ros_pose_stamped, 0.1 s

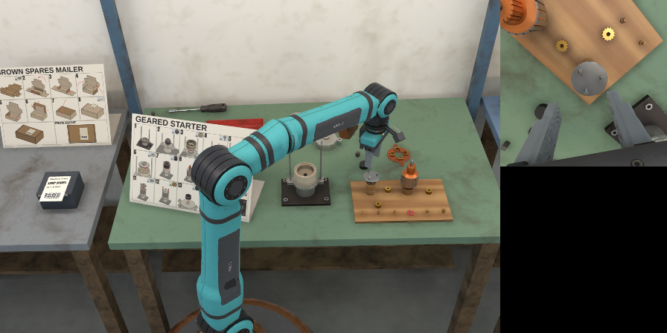R 254 -578 153, 0 0 -100, -61 80 0, 49. Base. Camera -911 141 1391, 71 -19 -68, -33 -94 -7
pose: {position: {x: 0.2537, y: -0.5779, z: 0.1526}, orientation: {x: 0.319, y: -0.948, z: -0.001, w: 0.002}}
gripper: {position: 0.0493}
base: {forward: 0.0000, left: 0.0000, turn_left: 0.000}

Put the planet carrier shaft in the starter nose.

pose: {position: {x: 0.2535, y: -0.5757, z: 0.1493}, orientation: {x: 0.319, y: -0.948, z: 0.003, w: 0.001}}
gripper: {position: 0.0143}
